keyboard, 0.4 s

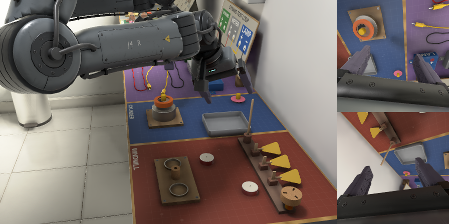R 141 383 780, 43 85 32, -90 37 24, 94. L 5 399 1050, 7 100 1, 18 -2 98, 94. Base. Camera 566, -1 49 87, 100 2 0

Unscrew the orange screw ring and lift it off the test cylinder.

R> a6 r2 w6 k16 q36 l16 L> a9 f13 s28 i3 e43 j1
